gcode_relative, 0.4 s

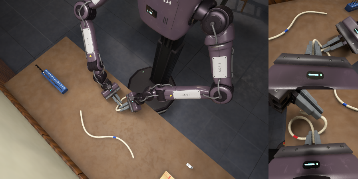R 456 17 874, 9 76 -64, 99 -12 0, 8. L 481 69 913, 67 -40 -63, -52 -86 0, 8. Base. Camera 651 310 1943, -28 -24 -93, -66 75 1

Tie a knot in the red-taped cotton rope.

T1 G91 G1 X-0.5 Y-0.1 Z-0.1 A0.5 B-0.2 C-5.2 S0.4
T2 G91 G1 X-15.1 Y-12.0 Z-9.9 A-2.8 B-5.5 C13.6 S0.2
